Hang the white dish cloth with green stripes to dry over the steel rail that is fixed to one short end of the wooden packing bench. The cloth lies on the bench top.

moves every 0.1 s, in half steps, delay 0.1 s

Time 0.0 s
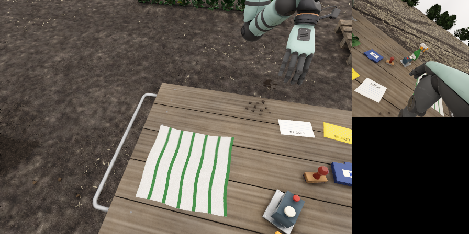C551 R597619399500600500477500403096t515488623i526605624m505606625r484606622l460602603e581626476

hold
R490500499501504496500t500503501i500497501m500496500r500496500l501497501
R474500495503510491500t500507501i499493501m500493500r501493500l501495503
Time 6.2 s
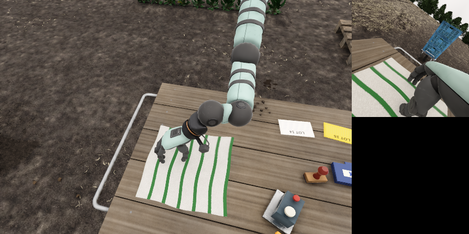C551 R495669344500599489400500503056t515512624i524582626m505583625r486582622l464583610e558615413

hold
hold
R500516500
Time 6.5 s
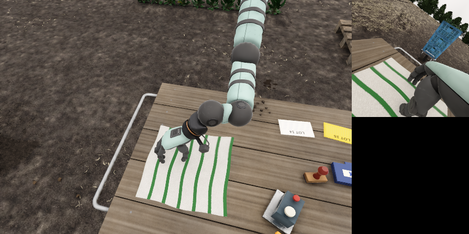C551 R495669344500599489400500503056t515512624i524582626m505583625r486582622l464583610e558615413

R501530501
R501536501501500499500
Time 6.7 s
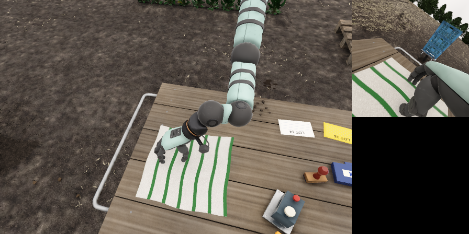C551 R495671344500599489400500503056t515512624i524582626m505583625r486582622l464583610e558616413

R501534499
R501530499
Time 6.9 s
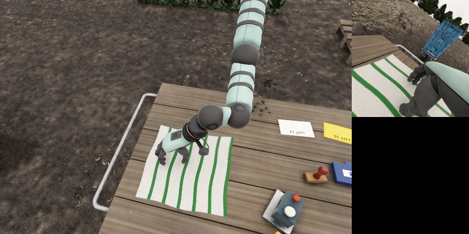C551 R495675344500599490400500503056t515512624i524582626m505583625r486582622l464583610e558617414

R501530501
R501520501
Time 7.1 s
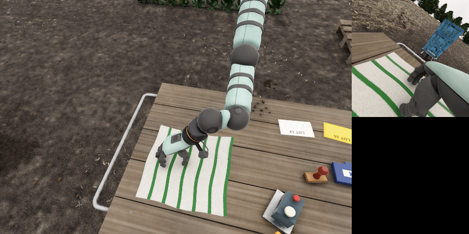C551 R495677344500599490400500502056t515512624i524582626m505583625r486582622l464583610e558617414

hold
hold
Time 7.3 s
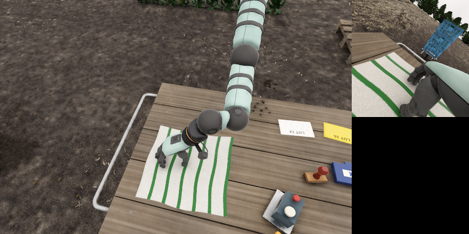C551 R494678344499599489400500503056t514511624i524582626m505581624r486582622l464583610e558617414

R483514509m500502502
R462510514t502501500
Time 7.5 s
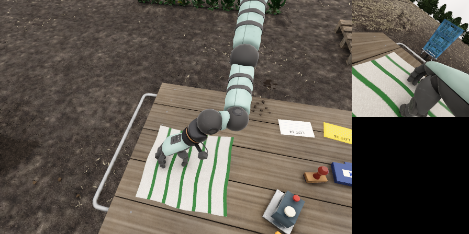C551 R494678344499599489400500503056t514511624i524582626m505581624r486582622l464583610e558617414

R444508519m500505503
R440508520t501502500m500507503r500501500
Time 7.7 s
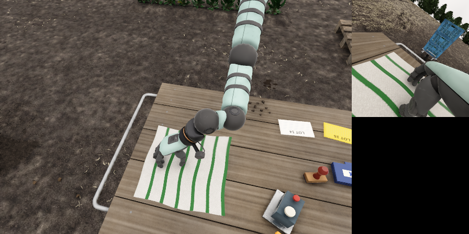C551 R491678344500599490400500502055t515510624i524582626m505578624r486582622l464583610e555617414

R438508519t500502500m500508503
R437510520t499501500m500509503
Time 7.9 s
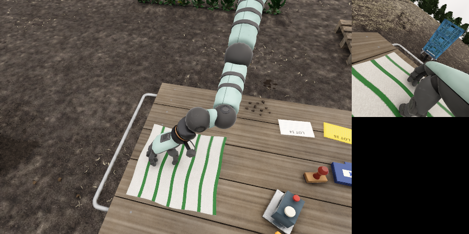C551 R484678346500599490400500502054t516511624i524582626m505578624r486582622l464583610e552616415

R437510520t499500500m500510503
R438510522m500510502
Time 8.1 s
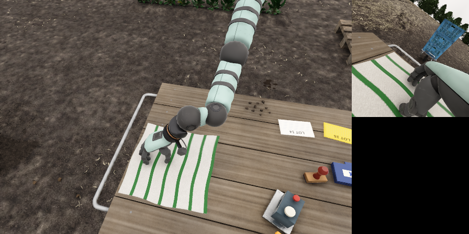C551 R479678347499599490400500502053t516512624i524582626m505578625r486583622l464583610e547615416

R444510519m500511502
R454512517
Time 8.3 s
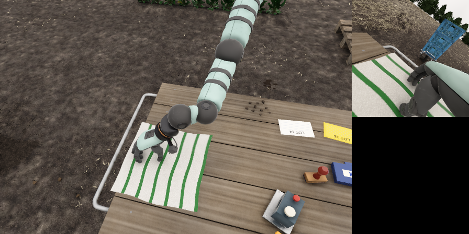C551 R472678349499599490400500502053t515512624i524582626m505579625r486583622l464583610e543613417

R475512512m500509502
R492510509
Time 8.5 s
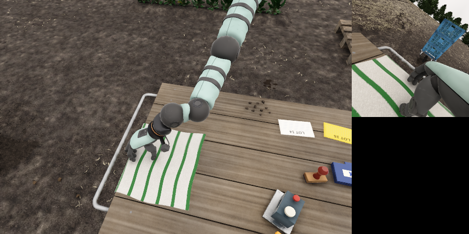C551 R466678350499599490400499502055t515512624i524582626m505582625r486583622l464583610e540611417

hold
R500512506
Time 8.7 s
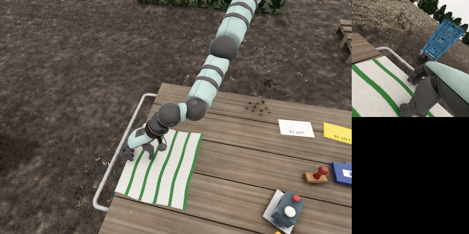C551 R464678351499599490400499502056t515512624i524582626m505583625r486583622l464583610e539610417

hold
hold
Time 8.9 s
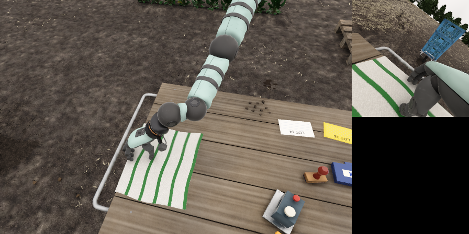C551 R464678351499599490400499503056t515512624i524582626m505583626r486583622l464583610e539610417

Rm500506501
hold
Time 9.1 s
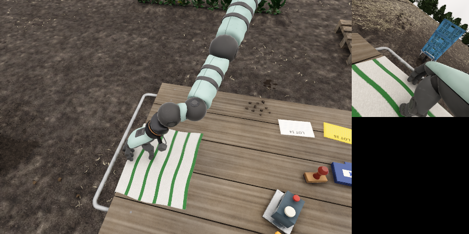C551 R464678351499599490400499503056t515512624i524582626m505584626r486583622l464583610e539610417

hold
hold
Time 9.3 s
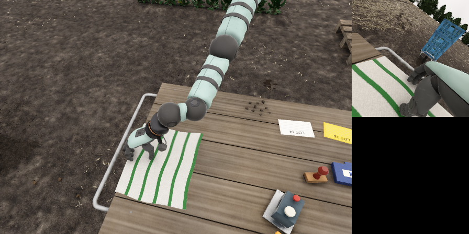C551 R464678351499599489400499503056t515512624i524582626m505584625r486583622l464583610e539610417

Rm500505502
hold
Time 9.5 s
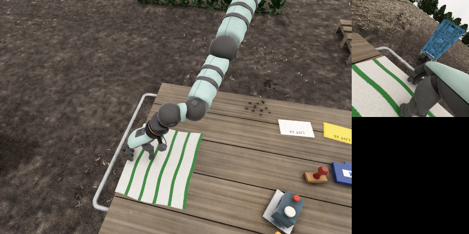C551 R464678351499599489400499503056t515512624i524582626m505584625r486583622l464583610e539610417

hold
Rm500505502
hold
R502502507
R503490506m500504502
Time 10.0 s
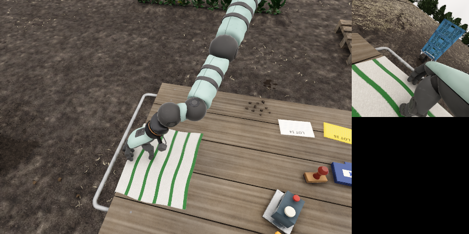C551 R464678351499599489400499503056t515512624i524582626m505583625r486583622l464583610e539610417

R514482500
R532476489m500498499
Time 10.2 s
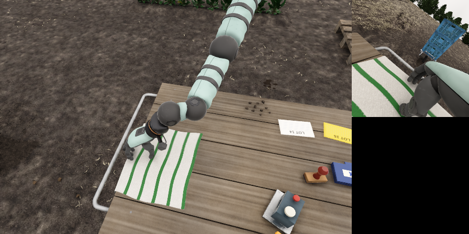C551 R465677351500599490400500503058t515512624i524582626m505587627r486583622l464583610e539611417

R557482483m500496498
R576494481m500496498
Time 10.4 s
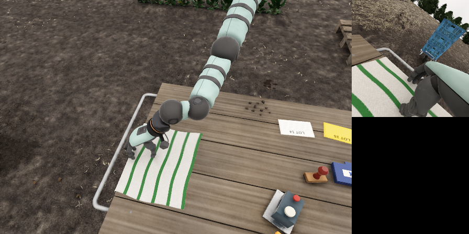C551 R468674350500599490400500502058t515512624i524582626m505587627r486583622l464583610e542612417

R587500477
R588500476
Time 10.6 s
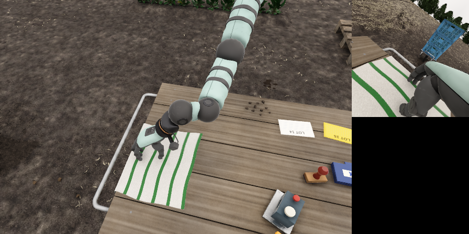C551 R476674348500599489400500503056t515512624i524582626m505584625r486583622l464583610e547614416

R584502477
R577506479
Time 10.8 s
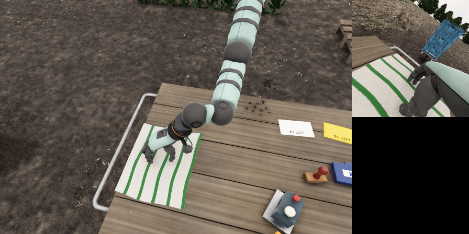C551 R486673345500599489400500503056t515512624i524582626m505583625r486583622l464583610e552615414

R560512482
R541518489
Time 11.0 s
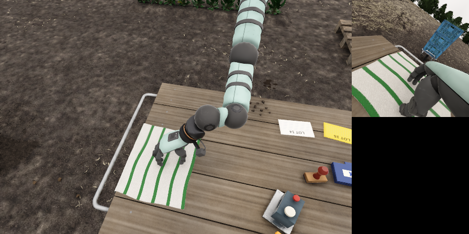C551 R495674343500599490400500503056t515512624i524582626m505583625r486583622l464583610e557615413

R520522497
R507524498
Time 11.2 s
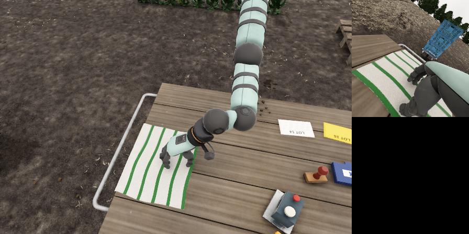C551 R499676342500599490400500503056t515512624i524582626m505583625r486583622l464583610e560615412

R499516499
R500510500
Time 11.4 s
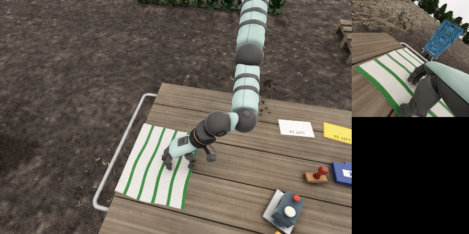C551 R500678341500599490400500503055t515511624i524582626m505582624r486583622l464583610e561616412

Rm500501501
hold
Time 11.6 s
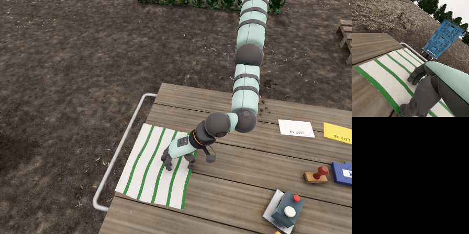C551 R500678341500599490400500503056t514511624i524582626m505582624r486583622l464583610e560615412

Rt501501500m500501502
Ri500499500m500500502r500499500
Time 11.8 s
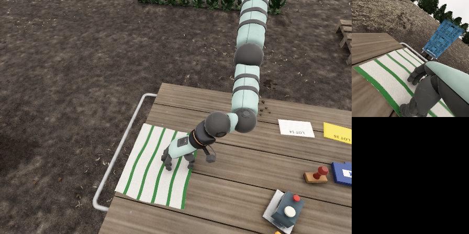C551 R500678341500599490400500503056t514511624i524582626m505581624r486583622l464583610e560615412

R500510503t501505500i500496499m500497501r500495500l501497500
R497510503i500495500m500496501l501496500
R496510502t500505500i500495500m500496501r500495500
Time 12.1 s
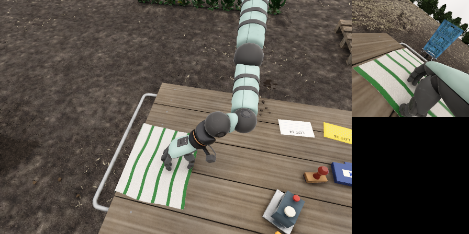C551 R500678341499599490400500503053t515512624i524580626m505580625r486581622l465582610e560615412

R496510502t500505500i500495500m500496501r500495500l501496500
R497510503i500495500m500496501r500495500
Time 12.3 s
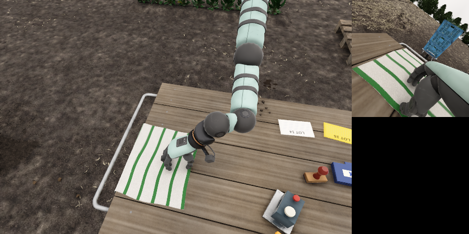C551 R499678341499599490400500503048t515514624i523577626m505577625r486578622l465579610e560615412

R496510504t500504500i500495500m500496501r500495500l501496500
R496510504t500504500i500495500m500496501r500495500l501496500
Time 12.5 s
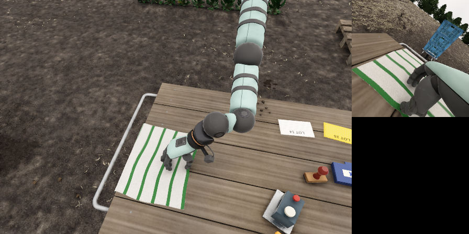C551 R498678341499599490400500503043t515516624i523574625m505575625r487574622l466577610e560615412

R494510503t500505500i499495500m500496501r500495500l501496500
R494510503t500505500i500495500m500496501r500495500l501496500
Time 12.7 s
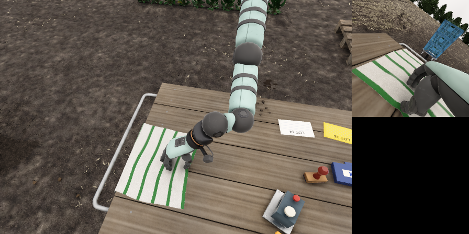C551 R498678341499599490400500503039t515518624i523570625m505572625r487571622l466574610e559615412

R496510504t500505500i500495500m500496501r500495500l501496500
R495510506t500505500i499495500m500496501r500495500l501496500
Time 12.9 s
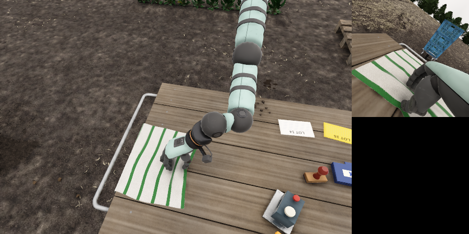C551 R497678341500599490400500503034t515519624i522567625m505569625r487568622l467572610e559614412

R495510506t500505500i499495500m500496501r500495500l501495500
R496510504t500506500i499494500m500496501r500495500l501495500
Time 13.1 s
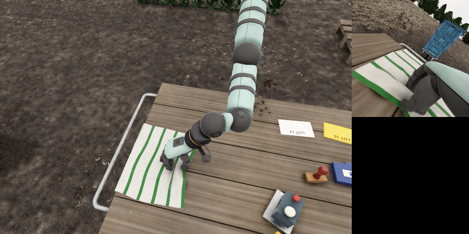C551 R497678341500599489400500503030t515521625i522565625m505568625r488566622l467570610e558614412

R496510504t500506500i499494500m500496501r500495500l501494500
R496510504t500506500i499494500m500496501r500495500l501494500
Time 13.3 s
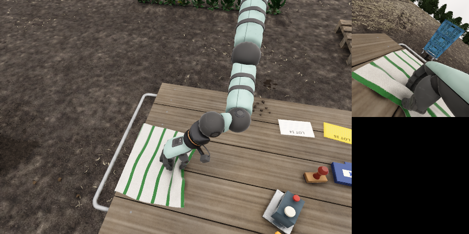C551 R496678341500599489400500503025t515523625i522562626m505564625r488562622l468567610e558614412

R495510506t500506500i499494500m500496501r500495500l501494500
R495510506t500506500i499494500m500496501r500495500l501494500
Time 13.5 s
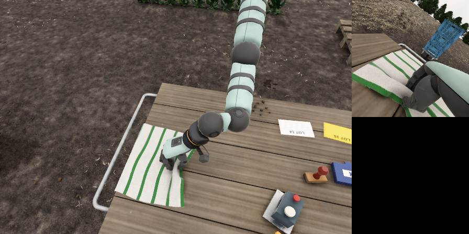C551 R495678341500599489400500503016t515527625i521557626m505561625r488559622l469562610e557614412

R496510504t500506499i499493499m500496500r500494500l501494500
R494510503t500507499i499493498m500495500r501494500l501494500
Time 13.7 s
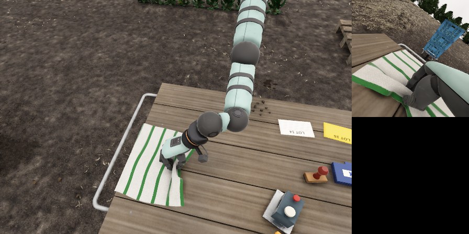C551 R494678341500599489400500502012t515530625i521554626m505558625r488556622l469559610e557614412

R493510504t500506500r501494500l501493499
R493510504t500505500m500497501r500495500l501494499
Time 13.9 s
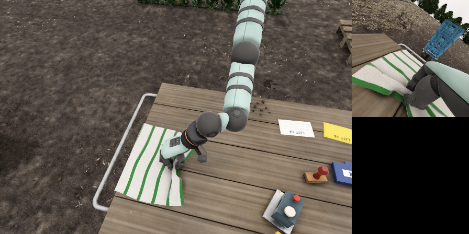C551 R494678341500599490400500502003t515534624i521549625m505554624r489552622l470554610e556613412

R492510506t500500499m500497501
R485504513501500501500t500500499m500496500
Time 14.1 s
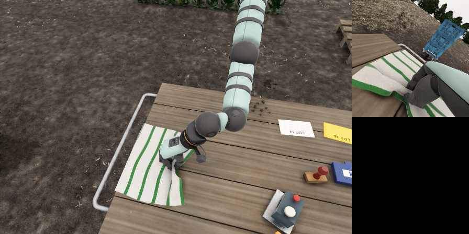C551 R493678341500599489400500502001t515534625i521549625m505552625r489549622l471551609e556613412

R475496521500500503500m500496501
R470488524497500503500t501514497i500496499m500500499
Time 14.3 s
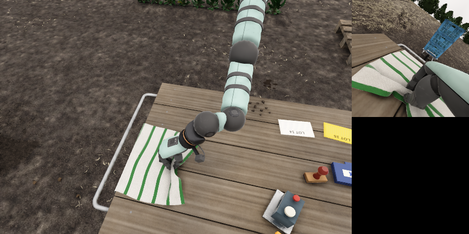C551 R492678342500599490400500502000t515533624i520548625m505549625r489547622l472549609e555613412

R468482522497500503500t503526491i499490496m500498497
R467480521497500503500t505536483i499483491m500494495
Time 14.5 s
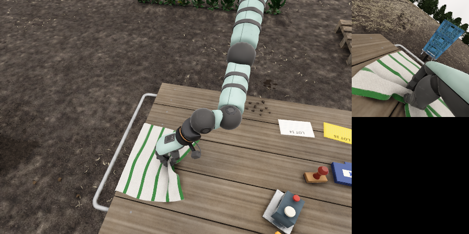C551 R488677344499599489400499502000t515534624i520548625m505548625r489547622l472549609e554616414

R467478521497500503500
R470482521
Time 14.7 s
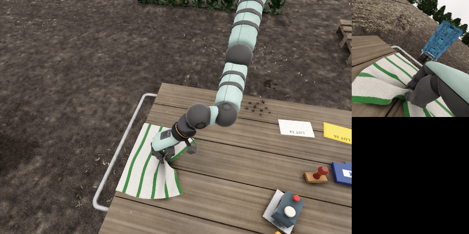C551 R485675346498599488400498502000t514538624i521550625m505550625r489547622l472549609e553619416

R474486516499500501500
R485490510t505531485
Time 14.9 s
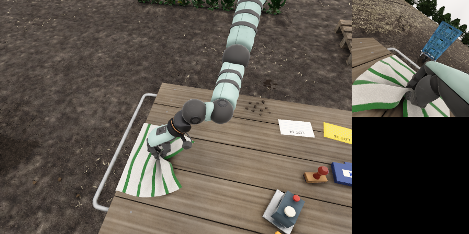C551 R481672349497599487400498502000t514539623i521550625m505551625r489547622l472549609e551620417

R496498504
hold
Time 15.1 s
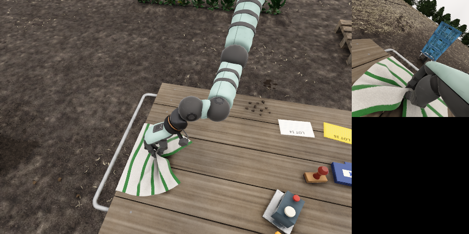C551 R479671350497599487400497502000t514539623i521550625m505551625r489547622l472549609e550621418

hold
hold
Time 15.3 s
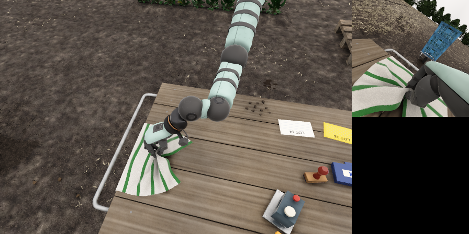C551 R479671350497599487400497502000t514539623i521550625m505551625r489547622l472549609e550621418

hold
hold
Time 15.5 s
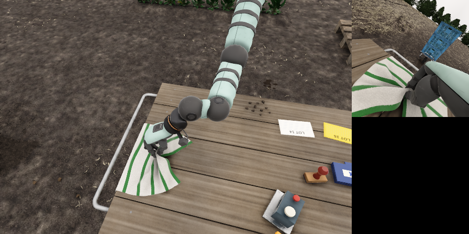C551 R479671350497599487400497502000t514539623i521550625m505551625r489547622l472549609e550621418

hold
hold
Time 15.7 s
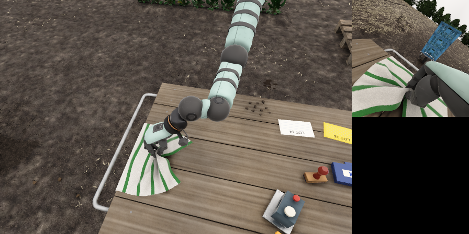C551 R479671350497599487400497502000t514539623i521550625m505551625r489547622l472549609e550621418

hold
hold
hold
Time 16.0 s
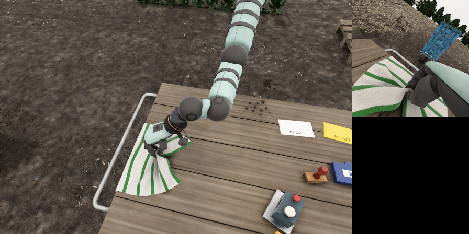C551 R479671350497599487400497502000t514539623i521550625m505551625r489547622l472549609e550621418

hold
hold
hold
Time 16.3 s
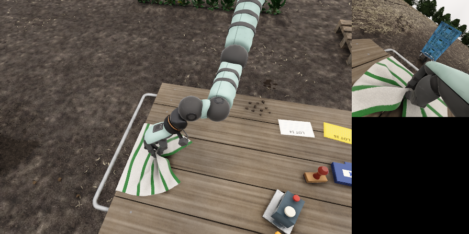C551 R479671350497599487400497502000t514539623i521550625m505551625r489547622l472549609e550621418

hold
hold
R479492513497500503500
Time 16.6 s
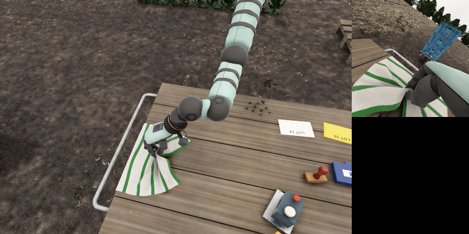C551 R479671350497599487400497502000t514539623i521550625m505551625r489547622l472549609e550621418

R457486528496500507500
R441482543495500509500
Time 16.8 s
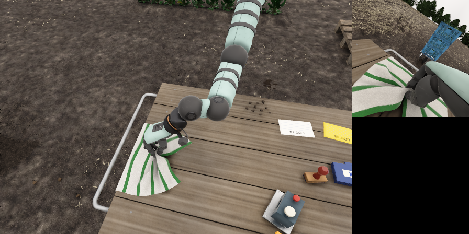C551 R478671351496599486400496502000t514539623i521550625m505551625r489547622l472549609e549622419

R435478543493500507500
R428480545492498509500
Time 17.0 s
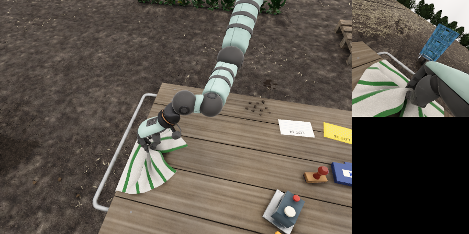C551 R471669355493598484400493502000t514539623i521550625m505551625r489547622l472549609e547625422

R426482543490498510500
R426486541490500510500
